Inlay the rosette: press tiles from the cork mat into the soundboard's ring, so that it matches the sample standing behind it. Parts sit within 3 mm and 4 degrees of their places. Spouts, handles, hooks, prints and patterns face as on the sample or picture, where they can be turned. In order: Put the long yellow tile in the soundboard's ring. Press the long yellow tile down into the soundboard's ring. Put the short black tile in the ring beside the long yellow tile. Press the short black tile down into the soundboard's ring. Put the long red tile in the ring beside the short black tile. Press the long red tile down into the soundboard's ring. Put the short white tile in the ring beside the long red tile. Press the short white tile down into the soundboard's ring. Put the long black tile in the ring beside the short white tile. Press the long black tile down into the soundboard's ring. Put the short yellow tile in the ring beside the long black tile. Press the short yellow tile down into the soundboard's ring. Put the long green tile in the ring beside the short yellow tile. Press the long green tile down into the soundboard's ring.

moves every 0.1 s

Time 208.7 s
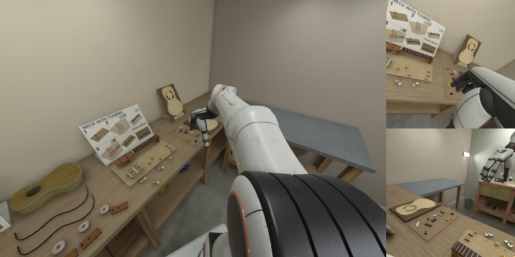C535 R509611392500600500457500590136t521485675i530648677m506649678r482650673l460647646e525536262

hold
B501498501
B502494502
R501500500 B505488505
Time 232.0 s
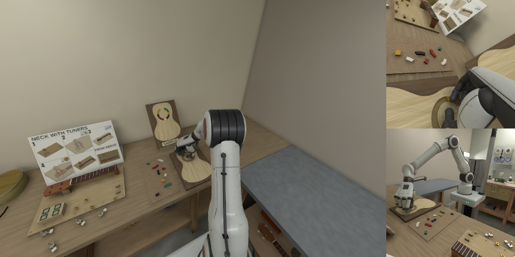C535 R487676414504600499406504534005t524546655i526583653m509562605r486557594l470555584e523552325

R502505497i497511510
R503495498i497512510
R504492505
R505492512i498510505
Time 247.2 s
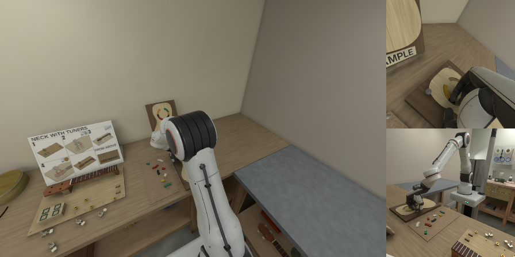C535 R480676407496600500582504558007t524546655i526586653m509562606r486557594l470556584e501549314

Ri498504506
Ri498504507
R498514497
R498503497i498504508
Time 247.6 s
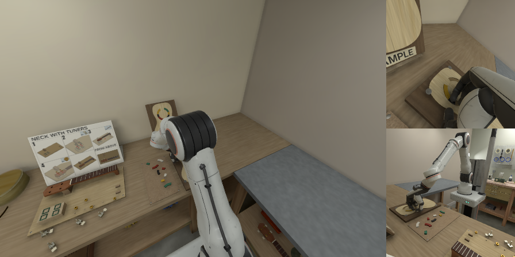C535 R480676407496600500582504558007t524546655i525587655m509562606r486557594l470556584e501549313

R497491497496498501500i498504508
R493487496495492500500
R487487495494483500500
R478489493494472500500i501497496
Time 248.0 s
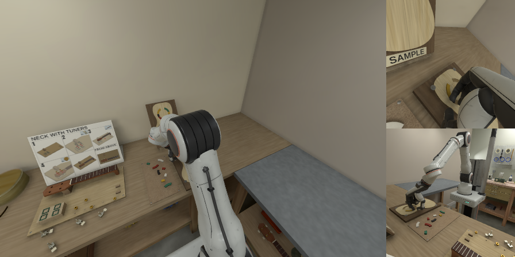C535 R476671404497600492570508571009t524546655i524591662m509562606r486557594l470556584e503547310

R472492490495463501500i501497495
R469495489497460502500
R469497489498460503500i500499498
R470500489499461504500
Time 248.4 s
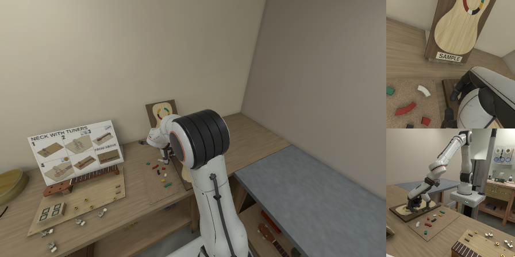C535 R462670399503599487517513598008t524546655i525587657m509562606r486557594l470556584e505543304

R471501489500462505500
R476502490501468506500
R480502492501474505500
R483502493502477505500
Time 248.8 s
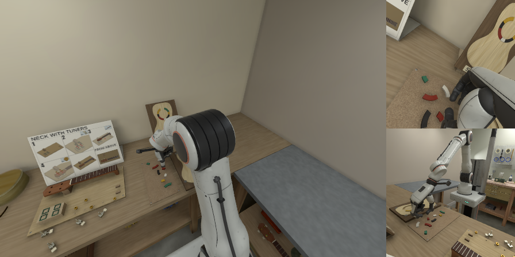C535 R452671396504599489471511595007t524546655i525587657m509562606r486557594l470556584e507542302

R486503494502480504500
R488503494502483504500
R488503494502485503500
R490504495502486503500
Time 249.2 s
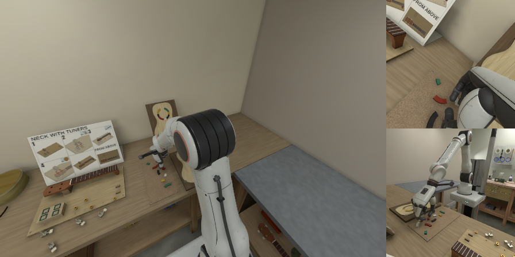C535 R446672394504600494447507585007t524546655i525587657m509562606r486557594l470556584e508542302

R490504495502487503500
R491505495502488503500
R492505495502489503500
R493506496502491502500
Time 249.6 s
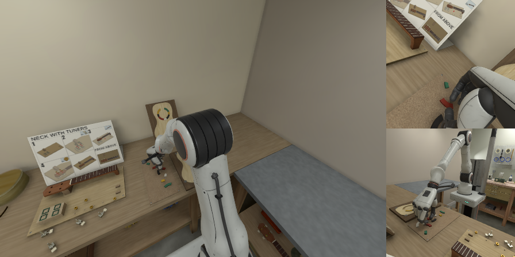C535 R442675392502600498433503574007t524546655i525587657m509562606r486557594l470556584e507543304

R496505497502494502500
R498504498502497502500
hold
hold
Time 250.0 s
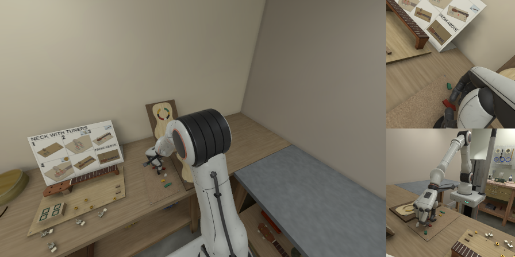C535 R441677392500600500430500571007t524546655i525587657m509562606r486557594l470556584e507544305

R501499499
hold
R501500500
R500501504
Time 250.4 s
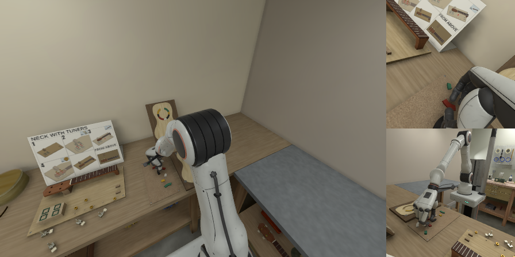C535 R441677392500600500430500571007t524546655i525587657m509562606r486557594l470556584e507544305

R500503507
R500504505
R501504501t500503500i501496500
R501503499500500500500t500505500i501495500
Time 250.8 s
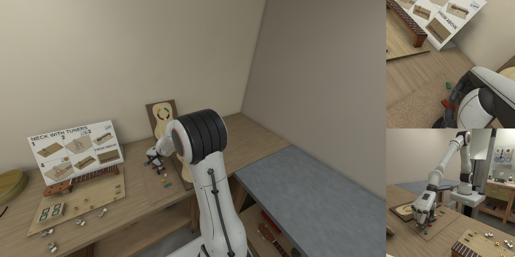C535 R441679394500600500430500571005t524547655i525586657m509562606r486557594l470556584e506545308

R501502499i501495500
Rt500504500i500495500
Rt500503500i500495500
Rt500503500i500495500
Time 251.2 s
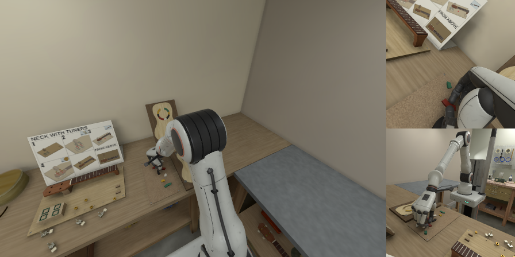C535 R441679394500600500430500571000t524551655i526580657m509562605r486557594l470556584e505545308

Rt500500499i500499499
Rt501503497i501496497m500500498r500500498l501500499
R501499499t501504497i501495497m500499495r500500496l501501496
R501496499t501506497i501494497
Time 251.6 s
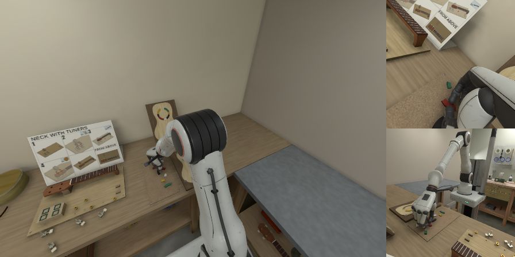C535 R441679394500600500430500571000t525551655i526580657m509562602r486557591l470556582e505545308

R501492499t500507497i501493497m500500495r500500496l501500496
R500489499m500500495r500500496l500501497
R500489500t501508496r499500496l500501497
R501492500t501509496i501492496m500500496r499501496l500501497
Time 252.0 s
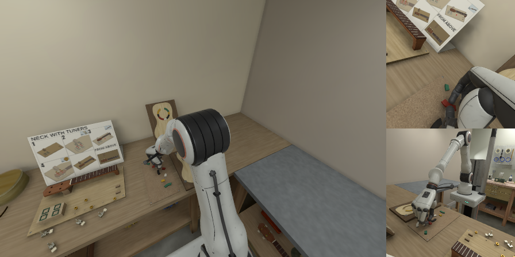C535 R441675394500600500430500571000t524551655i526580657m509561597r486557586l470557578e506544306

Rt502510496i502491495m500500496r500501496l500501497
hold
Rm500501496r500501497l500501497
R502498499500501500500
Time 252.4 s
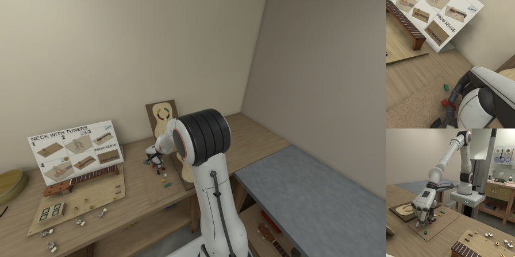C535 R441675394500600500430500571000t524551655i526580657m509562592r486558582l469559574e507544306

R509493501499504500500m500501497r499501497l500501498
R518488502499508500500m500502498r499502498
R528488504498514500500
R535489505497518500500
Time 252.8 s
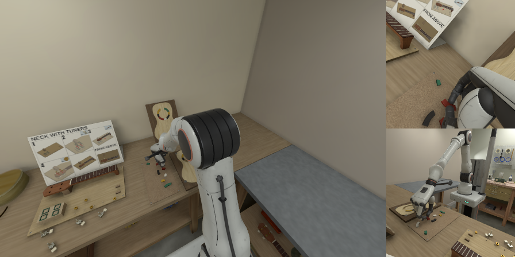C535 R449671395499600497442502581000t524551655i526580657m509564589r485560580l469559573e510542302

R539492506496519500500
R540495506496519499500
R540497507496519498500
R543498507496521497500
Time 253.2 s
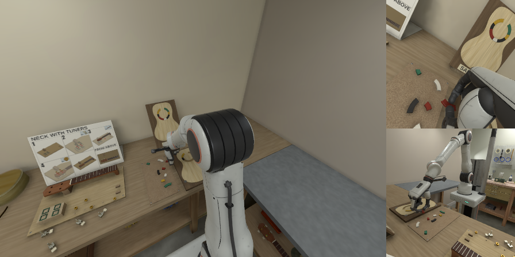C535 R466669398498600491468508594000t524551655i526580657m509564589r485560580l469559573e514540299

R547499507495523497500
R551502508495525496500
R553505509495526495500
R544509507496522495500
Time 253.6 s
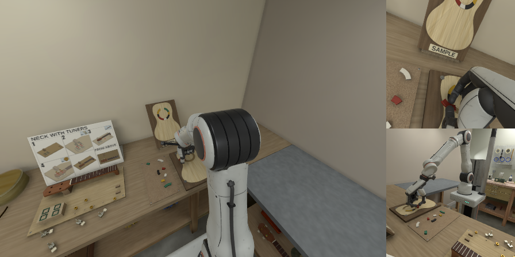C535 R487670401496599484505516599000t524551655i526580657m509564589r485560580l469559573e517540299

R529511504497514496500
R515508502499507497500
hold
R501500500500500499500
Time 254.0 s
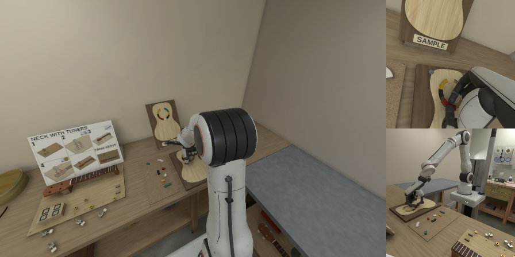C535 R492673402497598483514517597000t524551655i526580657m509564589r485560580l469559573e517541302

hold
hold
R500502500500501500500
R500505500500502500500
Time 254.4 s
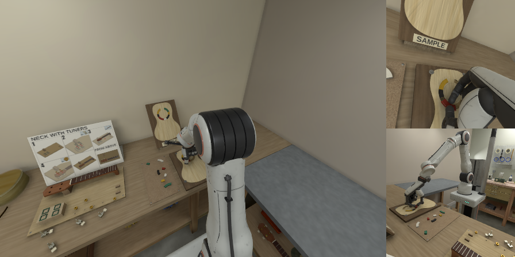C535 R492674403497598483515518597000t524551655i526580657m509564589r485560580l469559573e517541303

R499505500500505500500
R499503500500507500500
R499501502500506500500
R500500503501503499500
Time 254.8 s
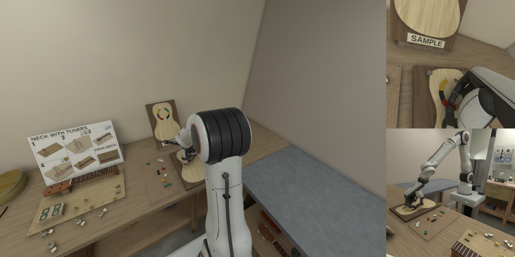C535 R492676404496598483523518596000t524551655i526580657m509564589r485560580l469559573e516542304

R501500503504501498500
R501500501508501498500
R501500499510500498500
R500500498511500497500
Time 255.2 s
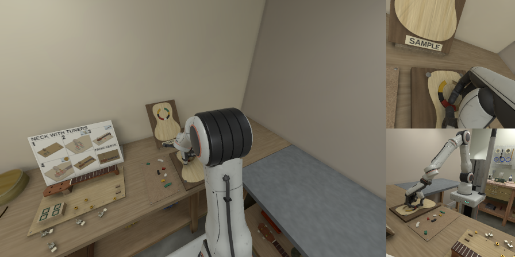C535 R492676405499600494524506597000t524551655i526579657m509564589r485560580l469559573e515541303

R500501498508500498500
R499501497i501492496r500501499
R499500497500500500500t501505498i501496498
R500500497499500500500t500499500i501500500r500499500
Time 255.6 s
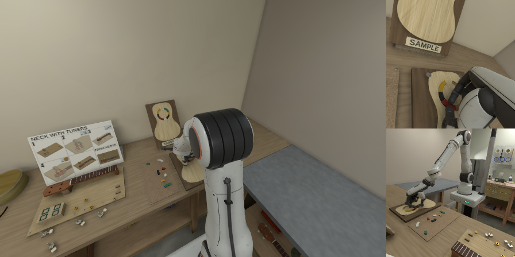C535 R491676404500600499524501597000t524551655i526580657m509564589r486560580l469559573e515541301

Ri500501500r500499500
Rt500497500i500501499
R500499499t500496500i499502499
Rt500496500i500503500
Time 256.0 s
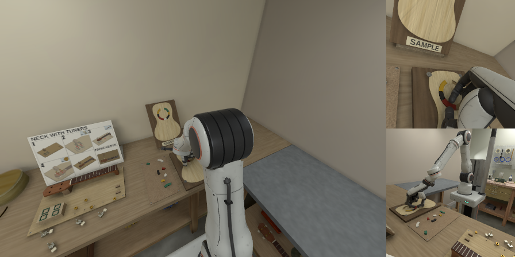C535 R491676404500600499524501597004t524548655i526582656m509564589r486559580l469559573e515541301

Rt500497500i499506500m500498507r500498503l500500503
Rm500499508r500498509l501497507
Ri499503500m500500508l500498505
Rm499500508l501498507
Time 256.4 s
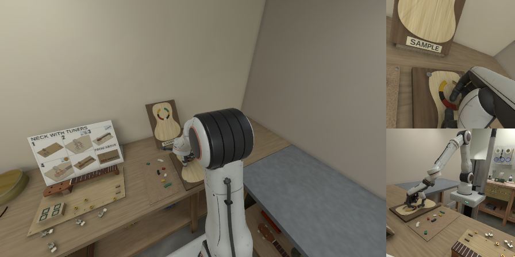C535 R491676404500600499524501597008t524546655i525587657m509563598r486557588l469557579e515541301

Rm499499507r500500503l501499505
Rm500498506r500500503l501498504
Rm500500503r500500503l501500502
Rm500500502r500500503l501500502
hold
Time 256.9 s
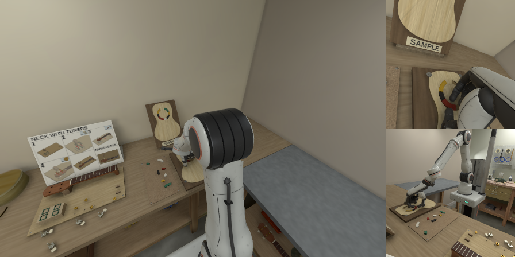C535 R491676404500600499524501597008t524546655i525588657m509562605r486557592l470556584e515541301

R501497499
R501493499
R502491496499500500500
R502494491497500501500
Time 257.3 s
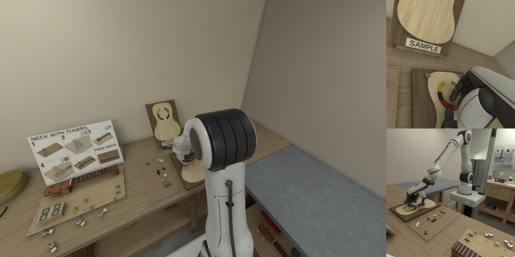C535 R492674403500600498524502597008t524546655i525588657m509562605r486557593l470556585e516540299

R503497488497500501500
R503500488497500501500
R502504492
R501507497
